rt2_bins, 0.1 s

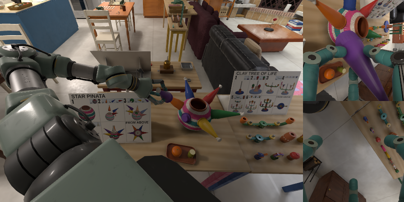R 592 -204 464, -1 0 -100, 91 -41 -1, 110, tips 0 -63 147, 55 31 147, -54 31 147. L 441 322 290, 69 -40 -60, 61 -11 78, 36, tips 0 27 146, 19 -11 145, -25 -15 146. Base. Head 43 47. Camera 84 56 720, 50 46 -73, 68 -73 0

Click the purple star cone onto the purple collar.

0 128 128 128 128 128 128 57 128 128 128 128 128 128 128 128 128 127 126 126 128 126 128 220 129 131 128 131 126 129 125 125 130 128 128 128 128 128
